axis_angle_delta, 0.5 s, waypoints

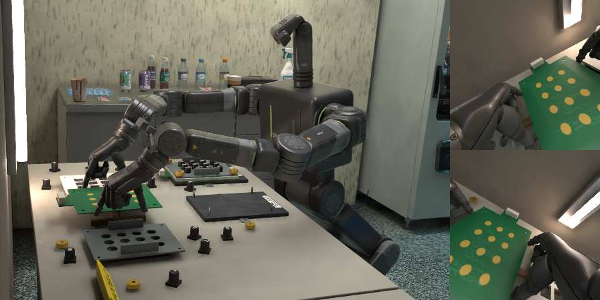R 695 -36 52, 4 20 -98, 98 -21 0, 72, tips 12 -13 122, 14 105 123, 6 44 74, -10 40 66, -21 39 60. L 733 147 51, -4 -20 -98, -98 20 0, 72, tips 13 12 123, 14 -106 124, 7 -44 75, -10 -40 66, -22 -39 60. Base. Camera 1304 1399 568, -55 -79 -25, -83 56 6

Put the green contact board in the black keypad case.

right position: 0.0 0.4 2.3; rotation: -0.46 -0.86 0.20 0.3; gripper: 7.1; thumb: 1.0 0.2 0.1; index: 0.3 0.1 0.0; middle: 0.0 0.0 0.1; ring: 0.0 0.0 0.0; little: 0.0 -0.1 0.0
left position: -0.1 -0.5 2.3; rotation: -0.72 -0.03 -0.69 0.5; gripper: 7.1; thumb: 0.7 0.1 0.0; index: 0.5 0.0 0.0; middle: 0.0 0.0 0.0; ring: 0.0 0.0 0.0; little: 0.1 0.1 0.0
base: 0.0 0.0 0.0
